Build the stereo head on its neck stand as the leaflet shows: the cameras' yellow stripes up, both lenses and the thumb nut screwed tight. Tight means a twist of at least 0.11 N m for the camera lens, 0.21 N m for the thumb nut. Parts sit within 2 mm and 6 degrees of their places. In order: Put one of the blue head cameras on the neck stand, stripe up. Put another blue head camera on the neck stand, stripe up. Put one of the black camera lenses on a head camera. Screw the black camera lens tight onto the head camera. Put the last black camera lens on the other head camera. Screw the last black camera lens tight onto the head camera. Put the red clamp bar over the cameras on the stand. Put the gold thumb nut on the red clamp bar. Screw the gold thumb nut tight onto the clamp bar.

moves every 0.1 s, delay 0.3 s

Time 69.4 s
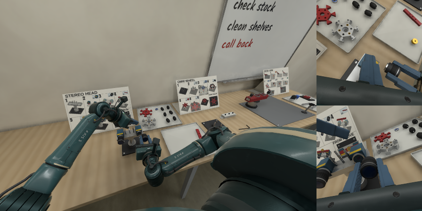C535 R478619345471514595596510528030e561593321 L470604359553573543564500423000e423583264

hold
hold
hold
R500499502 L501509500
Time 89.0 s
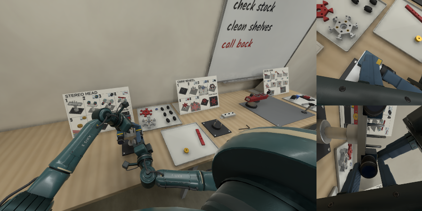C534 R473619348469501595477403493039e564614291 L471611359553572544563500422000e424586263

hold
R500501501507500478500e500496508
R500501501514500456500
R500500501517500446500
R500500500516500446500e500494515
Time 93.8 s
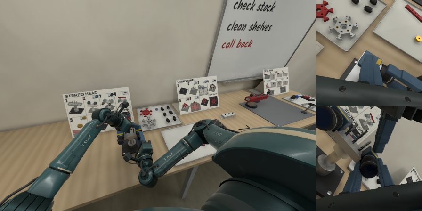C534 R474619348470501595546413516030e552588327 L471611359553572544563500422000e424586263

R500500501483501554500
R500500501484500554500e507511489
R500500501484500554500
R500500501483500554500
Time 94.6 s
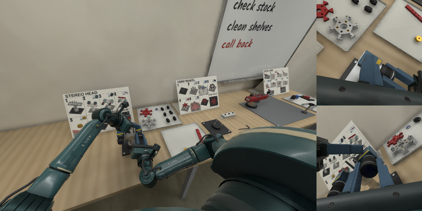C534 R473619348469501595577558525030e560599317 L471611359553572544563500423000e424586263

R501500501483501554500e504509487
R500500501483501554500
R500500501483501554500
R500500501483501554500e503509488
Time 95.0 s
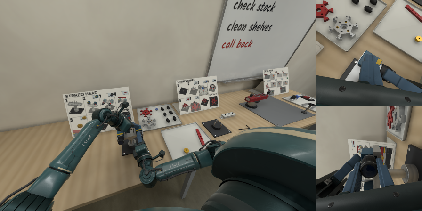C534 R473619348469501595510599502030e562603311 L471612359553572544563500422000e424586263

R501500501483500554500
R500500501483500554500
R500500500483501554500e501507487
R500500500483501554500
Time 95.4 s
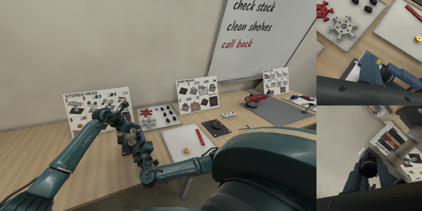C534 R473619348469501595436574479030e563607306 L471612359553572544563500423000e424586263

R500500500483500554500
R500500500483500554500e501507487
R500500500483500554500
R500500500483500554500
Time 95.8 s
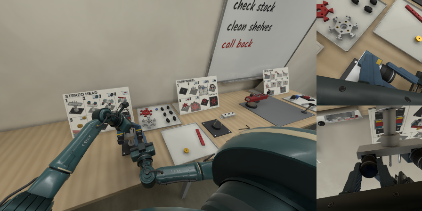C534 R473619348470501595405488470030e564611298 L471612359553572544563500422000e424586263

R500500500483500554500e499506486
R500500500484500550514
R500500500490500532510
hold
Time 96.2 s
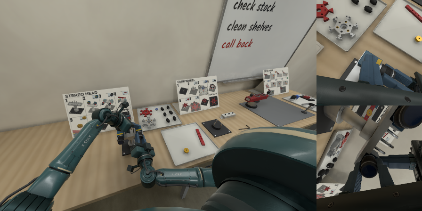C534 R473619348469501595445418483030e564614292 L471611359553572544563500422000e424586263

hold
R500501501500500500500
hold
hold
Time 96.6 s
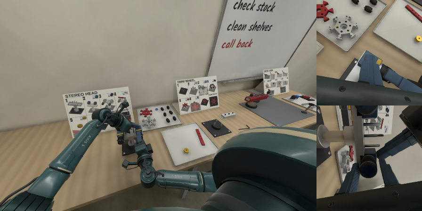C534 R473619348469501595480402494040e564615290 L471612359553572544563500422000e424586263

hold
R500501500507500478500e500497508
R500501500513500457500
R500500500516500449500e500494515
R499500500516500448500
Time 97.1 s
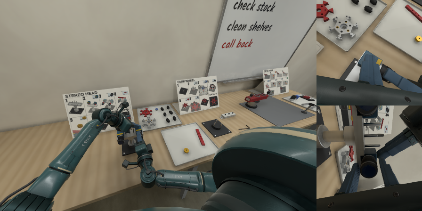C534 R473619348469501595468406490040e564614291 L471612359553572544563500423000e424586263

R500500501516500448500
R500500500516500448500e499493514
R500500500516500448500
R500500501516500448500
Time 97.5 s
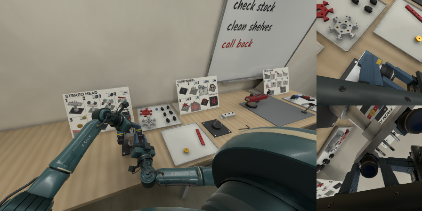C534 R473619348469501595413458472040e565612296 L471611359553572544563500422000e424586263

R500501500516500448500e497492514
R500500500516500448500
R500500501517500448500
R499500501516500448500e496492514
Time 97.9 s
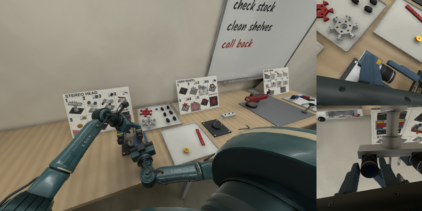C534 R473619348469501595412537471040e564608302 L471611359553572544563500422000e424586263

R500501501516501448500
R500500500516500448500
R500501500516500448500e496491513
R500500501515500452494
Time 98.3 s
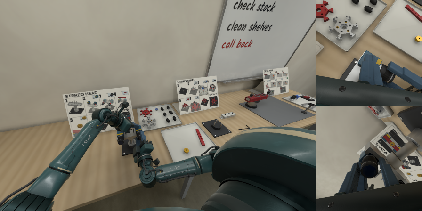C534 R473619348470501595456589485040e563606307 L471612359553572544563500422000e424586263

R500500501510500469500
hold
R500501500500500498494
hold
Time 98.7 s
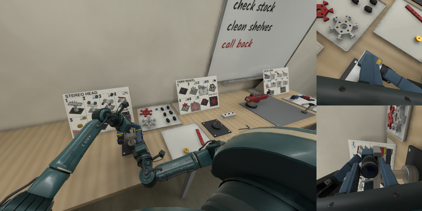C534 R473619348470501595529595508034e561602313 L471612359553572544563500422000e424586263

R500500500500500501494
hold
R500500500500500500494
hold
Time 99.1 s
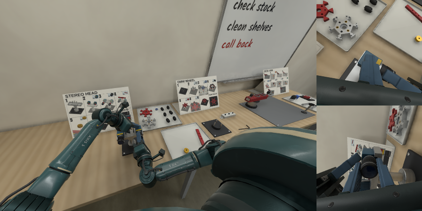C534 R473619348470501595530595509030e561602313 L471612359553572544563500422000e424586263

hold
R500500500493500521500
R500500500486500543500e503507491
R500500500484500552500
R500500500484500552500
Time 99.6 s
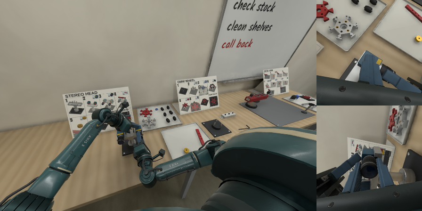C534 R473619348470501595519598505030e562603312 L471612359553572544563500422000e424586263

R500500500484500552500e503508488
R500500500484500552500
R500500500484500552500
R500499500484500552500e502507487
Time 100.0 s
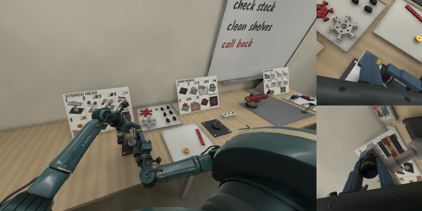C534 R473619348470501595454587484030e563605308 L471611359553572544563500422000e424586263

R500499500484500552500
R500499500484500552500
R500499500484500552500e501506488
R500500500484500552500 L499505499
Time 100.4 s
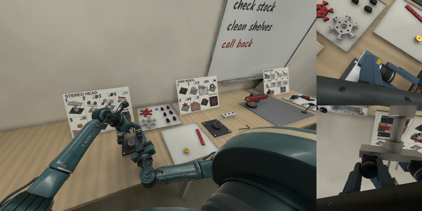C534 R473619348470501595408525470030e564609302 L471611359553572544563500422000e424586263

R500501500483500553500
R499502500483499553500e500506487
R500501500483500553500
R500501501484500549515
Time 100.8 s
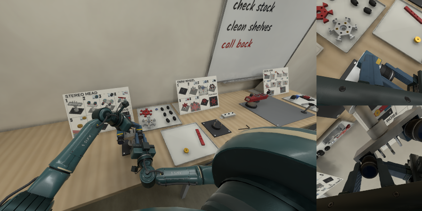C534 R473619349470500595419448474030e564612297 L471611359554572544563501422000e424586263

R500501501490500531509
R500501501496500512500
R500501500
hold
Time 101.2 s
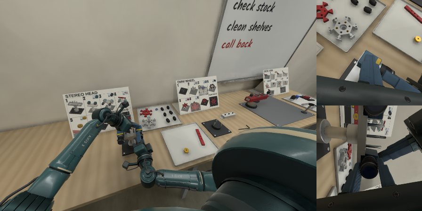C534 R473619348469501595477403493040e564615290 L471612359554572544563500422000e424586263

hold
hold
R502500494505500485500e502498505 L499498500
R504500488510500469500e505497506 L497492499
R506500482513500457500e506496504 L487481491
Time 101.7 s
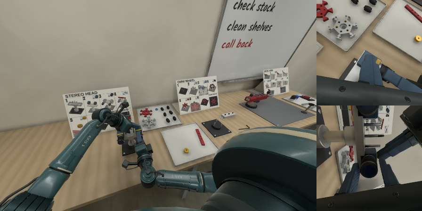C534 R473619348469501595480402494040e564615289 L471612359553572543563500422000e424586263

R508500480515500451504e507496503 L475474482
R515502484512500451500e513494504 L465474475
R523505491507500453500e519491506 L461478472499500500540
R529506498505499454500e524486509 L459480470499500500540
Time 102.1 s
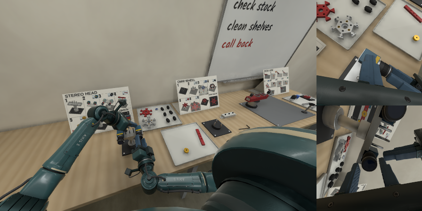C535 R475619342469501595437425481040e566614291 L467606356553573543563500423000e421585262

R533507502504498453500e526482513 L459482469500500500540
R535507506504497452500e527477516 L458484469500500500540
R536507509503495452500e528473517 L457486469499501500532
R538507511502493453500e529469518 L457488469
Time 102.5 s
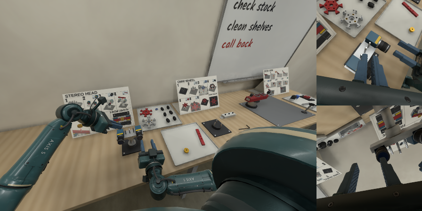C535 R485621339471511595405486473044e574609294 L450597344552573543564500423014e408586254

R539507512502492453500e528465519 L459490470499500500500
R540507514501490454500 L464493473
R541508515500489454500 L470496478
R542509516499487454500 L483498487
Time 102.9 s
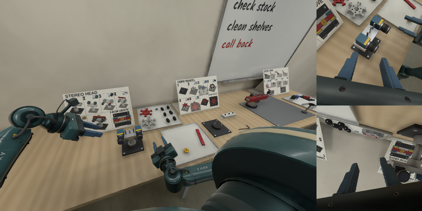C535 R504624344477528593428559464044e590594303 L430590329552574543564500423050e394586239

R543509517499485455500
R544509517498483456500
R545509518496482457500
R546509519495480457500 L500500500500500501500
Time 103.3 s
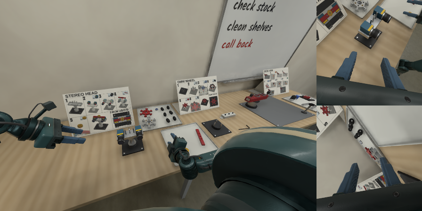C534 R522628350483543589489589455044e601575308 L422589323552574543564500423050e390585233

R547509519495478458500
R547510519494477459500
R548511520492476461500
R548512521491474462500
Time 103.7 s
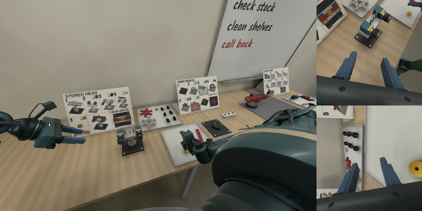C535 R542632358489558581556571457044e608554308 L422589323551574543564500423050e390585234

R547512520491473464500
R541512516491475469500
R532510511492480476500
R518506506495488486500
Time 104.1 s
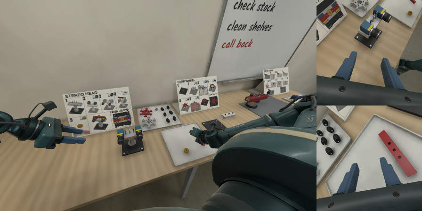C535 R563637367496571570596523481044e610542306 L422589323551574543564500423050e390585234

hold
hold
hold
R500509500500499500500
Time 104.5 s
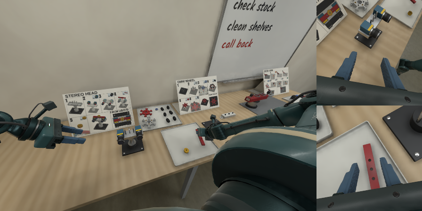C535 R572640370500577563600500500044e610540306 L422589323551574543564500423050e390585233

R499518500
R499520500
R500515500500500500460
R501508500500500500460
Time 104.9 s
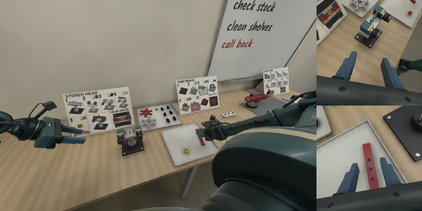C534 R572644370499577563600500501044e610543306 L422589323551574543564500423050e390585234

R500503500500500500460
hold
hold
hold
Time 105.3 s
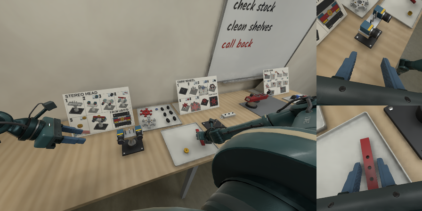C535 R572648370499577563600500501028e609546307 L422589323551574543564500423050e390585234

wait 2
R489487498496512513500
R477474496492525527500
R469469495490531532500
R465470494489533532500
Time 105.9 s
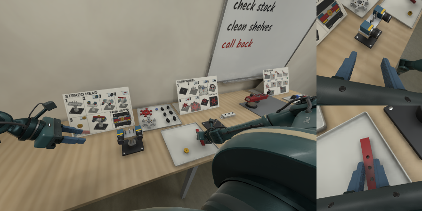C535 R571647370499578563600502499019e609545307 L422589323551574543564500423050e390585233

R462471495487534532500
R461473495486534531500
R460474494485535529500
R458475493483536528500
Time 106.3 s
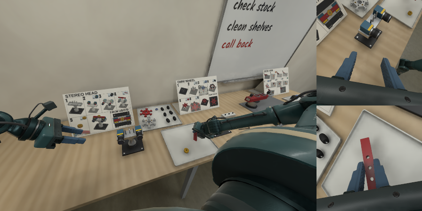C534 R560636368491583555582537457019e610540306 L422589323551574543564500423050e390585234

R458476493482536526500
R458477493481536525500
R458478494479536524500
R457479494478537522500
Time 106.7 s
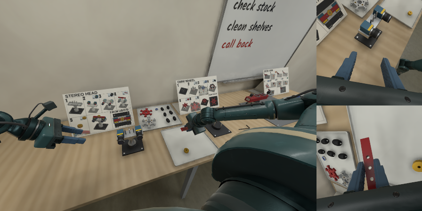C535 R540623365478588542519546413019e609543307 L422589323551574543564500423050e390585234

R457480494477537520500
R457481493476537519500e481524518
R457482493475538518500e477523519
R457483493474538516500 L500500500
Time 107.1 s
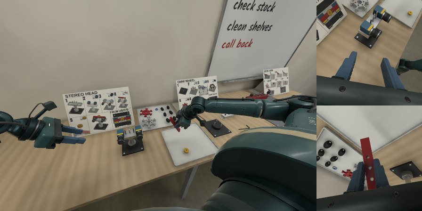C535 R524615363469590531465519408019e606551311 L422589323551574543564500423050e390585234

R457485493473537514500
R457485494472537513500
R457487494471537512500
R458489493470536510500
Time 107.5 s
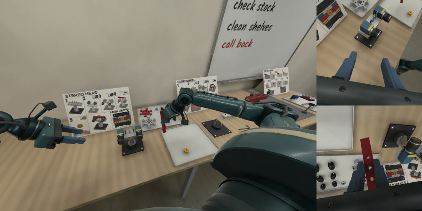C535 R503606360459590516418471450019e592565321 L422589323551574543564500423050e390585234

R458492493469536508500
R458494493468536506500
R459497493467535504500
R461501493466534503500
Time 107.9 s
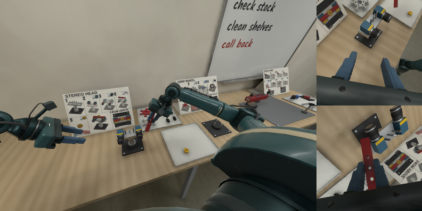C535 R484601357450587502415450516019e577573328 L422589323551574543564500423050e390585234

R464507494468532502500
R468512495471529500500
R475516496475523499500
R483516497481517499500e488508498
